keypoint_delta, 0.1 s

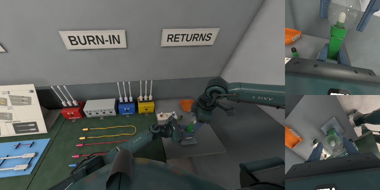R 261 434 281, -1 100 0, -31 0 -95, 64. L 265 517 280, 98 15 11, 11 0 -99, 27. Base. Camera 592, 0 67 74, 100 0 0

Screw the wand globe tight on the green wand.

R500500500488500503512500497 L500500500499500506500500495
